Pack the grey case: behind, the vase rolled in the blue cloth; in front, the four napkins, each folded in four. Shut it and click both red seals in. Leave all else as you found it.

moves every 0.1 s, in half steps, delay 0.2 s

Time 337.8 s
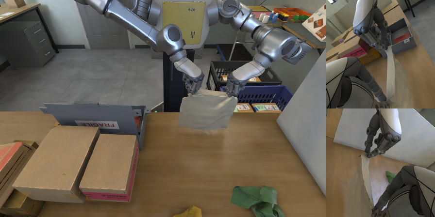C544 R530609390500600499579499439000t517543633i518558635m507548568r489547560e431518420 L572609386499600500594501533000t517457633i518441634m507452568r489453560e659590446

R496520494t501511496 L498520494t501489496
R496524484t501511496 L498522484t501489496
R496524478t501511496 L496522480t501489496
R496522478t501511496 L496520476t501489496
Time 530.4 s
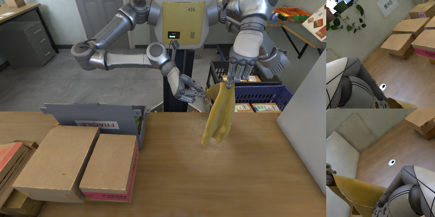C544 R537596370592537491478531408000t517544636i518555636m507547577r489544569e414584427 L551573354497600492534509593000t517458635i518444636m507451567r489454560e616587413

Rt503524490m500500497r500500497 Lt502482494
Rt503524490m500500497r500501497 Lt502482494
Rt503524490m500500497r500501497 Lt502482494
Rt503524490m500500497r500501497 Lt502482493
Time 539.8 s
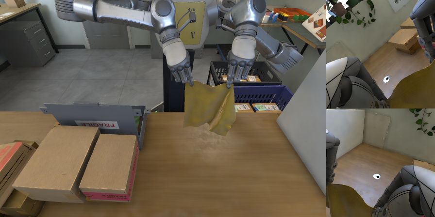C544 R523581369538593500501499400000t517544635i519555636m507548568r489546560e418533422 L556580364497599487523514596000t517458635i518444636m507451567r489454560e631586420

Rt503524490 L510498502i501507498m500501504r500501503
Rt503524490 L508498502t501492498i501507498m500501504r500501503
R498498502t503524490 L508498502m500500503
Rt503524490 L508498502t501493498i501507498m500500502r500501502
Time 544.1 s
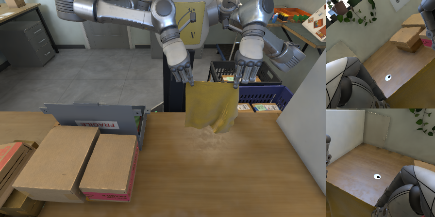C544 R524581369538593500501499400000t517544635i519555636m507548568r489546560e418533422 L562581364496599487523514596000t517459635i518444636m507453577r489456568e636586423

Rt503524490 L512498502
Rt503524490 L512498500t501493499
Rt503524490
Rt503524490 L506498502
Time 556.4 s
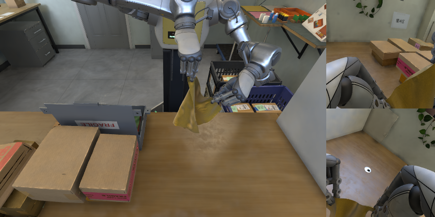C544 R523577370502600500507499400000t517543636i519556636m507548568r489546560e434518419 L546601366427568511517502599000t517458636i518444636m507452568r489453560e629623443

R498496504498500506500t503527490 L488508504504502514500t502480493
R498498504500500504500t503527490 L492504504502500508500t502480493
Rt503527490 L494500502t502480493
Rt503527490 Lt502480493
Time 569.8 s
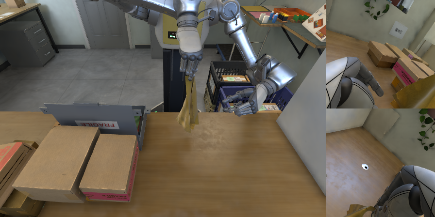C544 R522576370495600499508500400000t517543636i519556636m507548568r489546560e436516419 L561607367413547516518500598017t515473634i516426635m507453580r489457571e635629457

Rt503527490
Rt503527490
Rt503527490
Rt503527490
Rt503527490
Rt503527490
Rt503527490
Rt503527490
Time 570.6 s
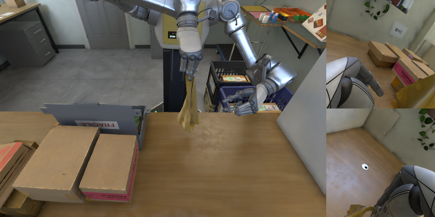C544 R522576370495600499508500400000t517543636i519556636m507548568r489546560e436516419 L561607367413547516518500598017t515473634i516426635m507453580r489457571e635629457

Rt503526490
Rt503526490
Rt503526490
Rt503526490
Rt503526490
Rt503526490
Rt503526490
Rt503527490
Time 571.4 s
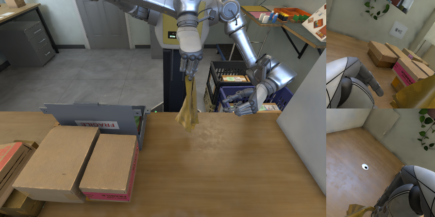C544 R522576370495600499508500400000t517543636i519555636m507548568r489546560e436516419 L561607367413547516518500598017t515473634i516426635m507453580r489457571e635629457

Rt503527490
Rt503527490
Rt503527490
Rt503526490
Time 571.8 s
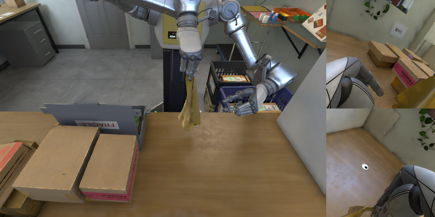C544 R522576370495600500508500400000t517543636i519556636m507548568r489546560e436516419 L561607367413547516518500598017t515473634i516426635m507453580r489457571e635629457

Rt503526490
Rt503526490
Rt503527490
Rt503526490
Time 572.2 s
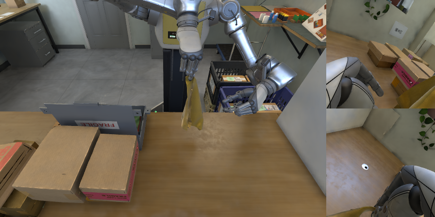C544 R522576370495600499508500400000t517543636i519556636m507548568r489546560e436516419 L561607367413547516518500598017t515473634i516426635m507453580r489457571e635629457

Rt503527490
Rt503526490
Rt503526490
Rt503526490
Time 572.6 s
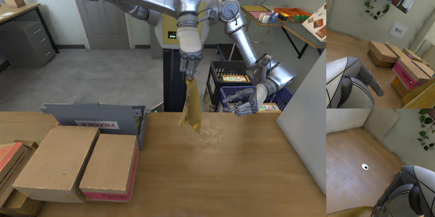C544 R522576370495600499508500400000t517543636i519556636m507548568r489546560e436516419 L561607367413547516518500598017t515473634i516426635m507453580r489457571e635629457

Rt503526490
Rt503526490
Rt503526490
Rt503526490
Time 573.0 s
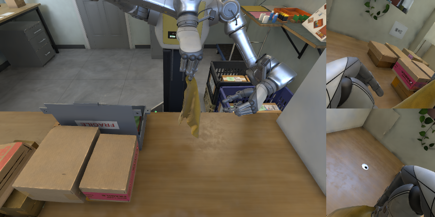C544 R522576370495600499508500400000t517543636i519556636m507548568r489546560e436516419 L561607367413547516518500598017t515473634i516426635m507453580r489457571e635629457

Rt503526490
Rt503526490
Rt503526490
Rt503526490
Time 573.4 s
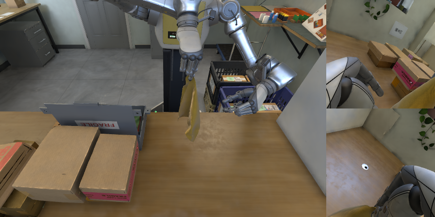C544 R522576370495600499508500400000t517543636i519556636m507548568r489546560e436516419 L561607367413547516518500598017t515473634i516426635m507453580r489457571e635629457

Rt503526490
Rt503526490
Rt503526490
Rt503526490
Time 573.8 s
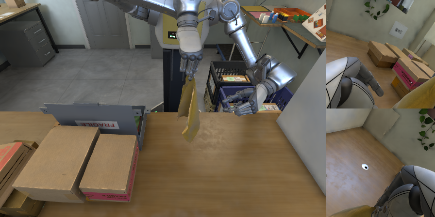C544 R522576370495600499508500400000t517543636i519556636m507548568r489546560e436516419 L561607367413547516518500598017t515473634i516426635m507453580r489457571e635629457

Rt503526490
Rt503526490
Rt503526490
Rt503526490
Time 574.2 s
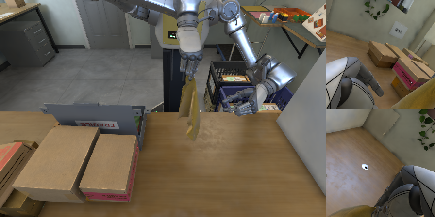C544 R522576370495600499508500400000t517543636i519556636m507548568r489546560e436516419 L561607367413547516518500598017t515473634i516426635m507453580r489457571e635629457

Rt503526490
Rt503526490
Rt503526490
Rt503526490
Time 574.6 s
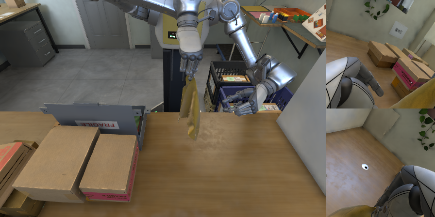C544 R522576370495600499508500400000t517543636i519556636m507548568r489546560e436516419 L561607367413547516518500598017t515473634i516426635m507453580r489457571e635629457

Rt503526490
Rt503526490
Rt503526490
Rt503526490
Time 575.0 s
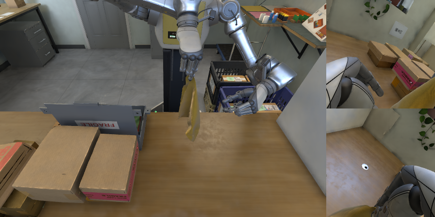C544 R522576370495600499508500400000t517543636i519556636m507548568r489546560e436516419 L561607367413547516518500598017t515473634i516426635m507453580r489457571e635629457

Rt503526490
Rt503526490
Rt503526490
R498498502500498500500t503526490
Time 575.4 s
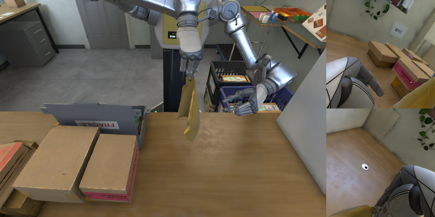C544 R522576370495600499508500400000t517543636i519556636m507548568r489546560e436516419 L561607367413547516518500598017t515473634i516426635m507453580r489457571e635629457

R498498504500494500500t503526490 L498500502
R496498504500490500500t503526490 L498502502
R496498504498486500500t503526490 L498504502
R496498502500484500500t503526490 L498506502502500502500
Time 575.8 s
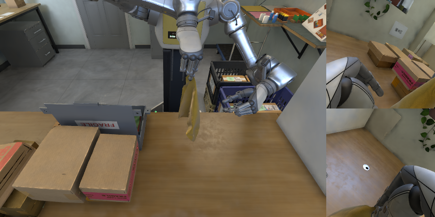C544 R522576370495600499512500401000t517543636i519556636m507548568r489546560e435516420 L561608367413547516518500598017t515473634i516426635m507453580r489457571e635629457

R496498502500482498500t503526490 L498506502
R496498502500482498500t503526490 L498506502
R496496504500482500500t503526490 L498506502
R496496504500480500500t503526490 L500506502
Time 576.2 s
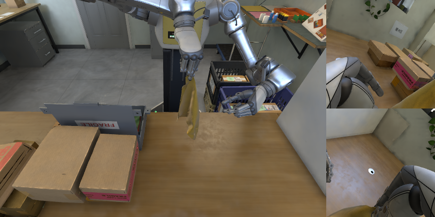C544 R522576370495600498525500403000t517543636i519556636m507548568r489546560e431518420 L561609367413546517518499598017t515473634i516426635m507453580r489457571e634630458

R496498504500480500500t503527490 L500506504
R496498504500482500500t503527490 L498506504500500502500
R496498504500482498500t503526490 L498506502
R496498504500480498500t503527490e486504506 L500506502
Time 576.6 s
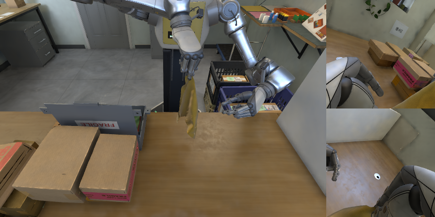C544 R522576370495600498539500408000t517543636i519555636m507548568r489546560e428519421 L561611367412545517518499598017t515473634i516426635m507453580r489457571e634631459

R496498504500480500500t503527490 L498504502
R498496504500482500500t503527490 L498504502
R498496502500482500500t503527490 L500506502500500502500
R496498502500482500500t503527490 L500506502
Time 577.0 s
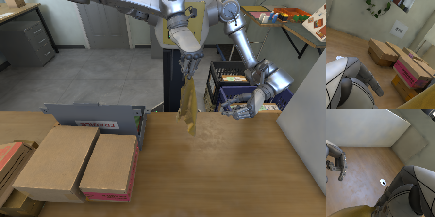C544 R521576371496600497552500414000t517543636i519555636m507548568r489546560e425519423 L561612367412545517518499598017t515473634i516426635m507453580r489457571e634631459

R496498502500480500500t503527490 L498506502
R496496504500480498500t503527490 L498506502
R496498504500482498500t503526490 L498506502
R496498504500482500500t503527490 L498504502500500502500
